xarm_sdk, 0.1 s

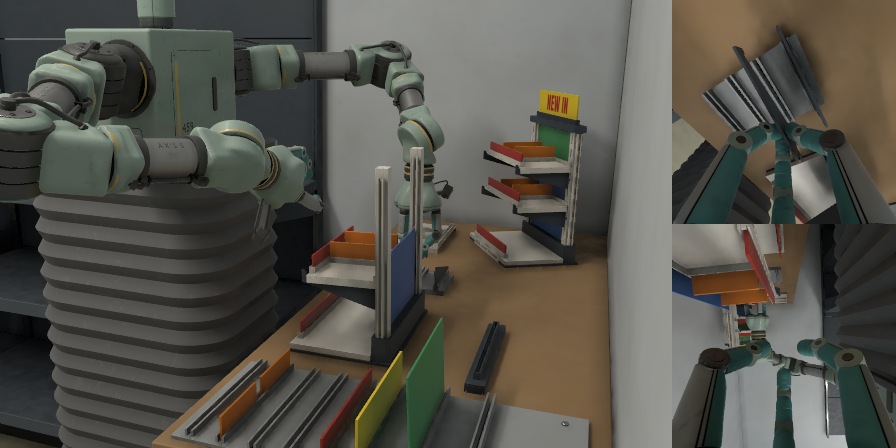R 342 -82 1028, 0 93 -37, -84 20 51, 36, tips 0 -26 146, 22 13 147, -22 13 147. L 451 244 843, -1 -2 -100, 100 2 -1, 0, tips 0 9 146, 6 -4 146, -5 -4 146. Base. Camera 784 -1091 1260, -34 90 -25, 93 36 0
right.set_servo_cartesian([341.5, -82.3, 1027.9, 125.9, 51.2, -150.8])
right.set_gripper_position(213)
right.move_thumb(0.0, -25.8, 146.2)
right.move_index(22.5, 12.9, 146.5)
right.move_middle(-22.2, 12.8, 146.7)
left.set_servo_cartesian([451.0, 244.0, 842.8, -179.5, 1.0, 91.1])
left.set_gripper_position(0)
left.move_thumb(0.0, 9.1, 146.4)
left.move_index(5.7, -4.2, 146.1)
left.move_middle(-4.6, -4.2, 146.0)
base.move(0.0, 0.0, 0.0)

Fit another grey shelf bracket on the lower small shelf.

right.set_servo_cartesian([330.8, -44.0, 1039.0, 106.3, 49.5, -167.2])
right.move_thumb(0.0, -25.9, 146.1)
right.move_index(22.8, 12.6, 146.5)
right.move_middle(-22.3, 12.8, 146.7)
left.set_servo_cartesian([444.3, 231.5, 876.8, -178.8, 7.3, 94.1])
left.set_gripper_position(155)
left.move_thumb(0.0, -13.8, 132.1)
left.move_index(-20.5, 11.8, 123.5)
left.move_middle(22.2, 12.8, 123.4)
base.move(-0.1, 0.0, 0.0)
